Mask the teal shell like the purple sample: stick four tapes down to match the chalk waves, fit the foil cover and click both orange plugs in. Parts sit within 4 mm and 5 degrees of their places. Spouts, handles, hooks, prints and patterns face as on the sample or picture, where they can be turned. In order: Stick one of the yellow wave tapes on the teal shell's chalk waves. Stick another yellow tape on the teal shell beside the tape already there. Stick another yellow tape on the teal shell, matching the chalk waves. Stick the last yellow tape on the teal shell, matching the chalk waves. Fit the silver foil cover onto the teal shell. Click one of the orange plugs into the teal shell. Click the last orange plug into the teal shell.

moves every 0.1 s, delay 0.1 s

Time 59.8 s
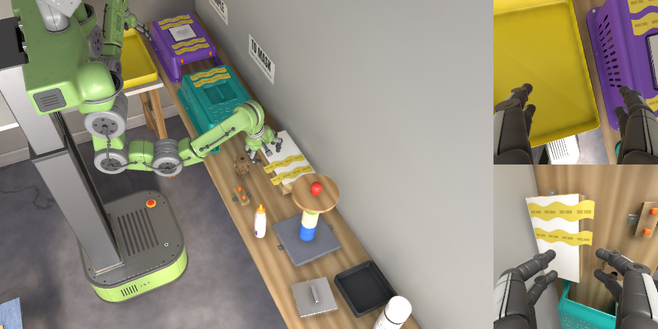C550 R519780504526593526414534462060t519462646i518539647m482537647r482462646e437761480 L375777676503596527599492515126t518574647i518426647m482426647r482574647e366758594

R501511500
R502522501
R502528502
R502528503
R502529503
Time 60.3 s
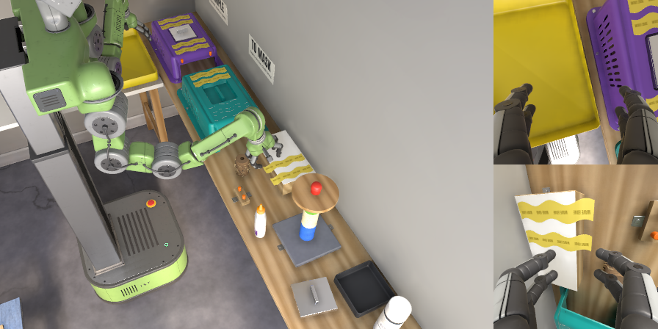C550 R521790505525593526414534462060t519462646i518538647m482537647r482462646e436766480 L375777676503596527599492515126t518574647i518426647m482426647r482574647e366758594

R503527503
R506519503
R509509504
R507503503
hold
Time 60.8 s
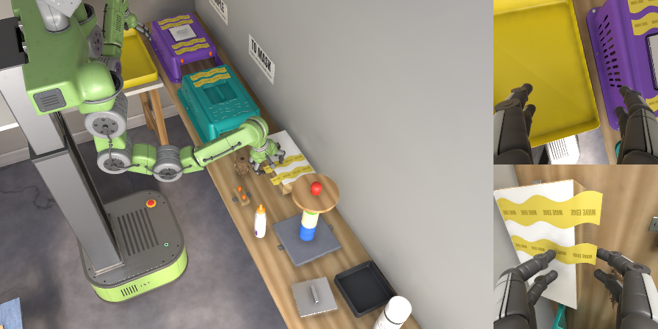C550 R524799507525593526414534462060t519462646i518538647m482537647r482462646e436769481 L375776676503596527599492515126t518574647i518426647m482426647r482574647e366758594

hold
hold
hold
R498498499t500503500i500497500m500497500r500503500
R497498498501500501500t500505500i500495500m500495500r500505500
R497497498t500505500i500495500m500495500
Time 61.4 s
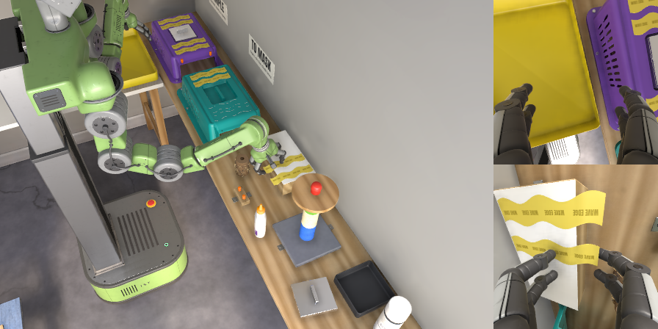C550 R524799507526593526414534462059t519463646i518538647m482537647r482462646e437769481 L375777676503596527599492515126t518574647i518426647m482426647r482574647e366758594

R498498498t500505500i500495500m500495500r500505500
R498498498t500505500i500495500m500495500r500505500
R497498498t500505500i500495500m500494500r500505500
R497498499t500505500i500495500m500494500r500505500
R497498499t500505500i500495500m500494500r500505500
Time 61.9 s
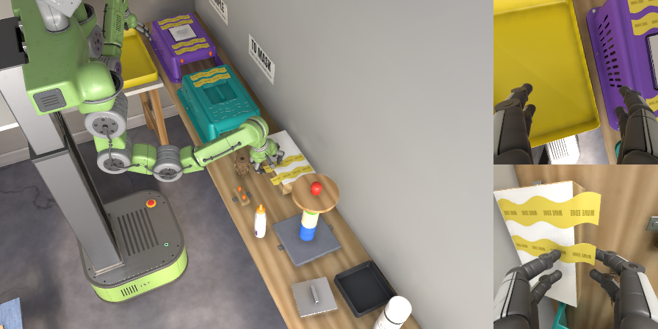C550 R523798506525593527414534463043t519471647i518531647m482529647r482470646e436768481 L375777676503596527599492515126t518574647i518426647m482426647r482574647e366758594

R498498499t500505500i500494500m500494500r500505500
R498498498t500505500i500494500m500494500r500505500
R498498498t500505500i500494500m500494500r500505500
R498498498t500505500i500494500m500494500r500505500
R498498499t500505500i500494500m500494500r500505500
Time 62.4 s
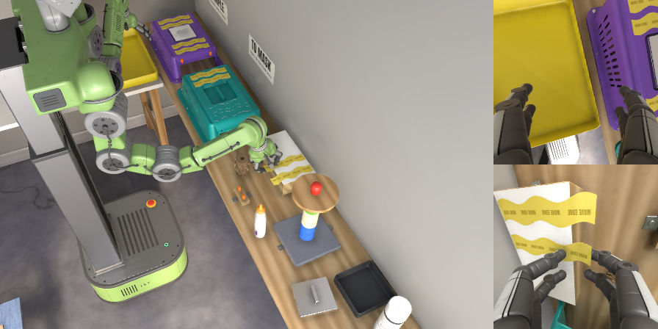C550 R522797506525593527414534462027t519479646i518522647m482520647r482477646e436768481 L375777676503596527599492515126t518574647i518426647m482426647r482574647e366758594

R498498499t500505500i500494500m500494500r500505500
Rt500505500i500494500m500494500r500505500
R498499499t500505500i500494500m500494500r500505500
R498499499t500505500i500494500m500494500r500505500
Rt500505500i500494499m500494499r500505500
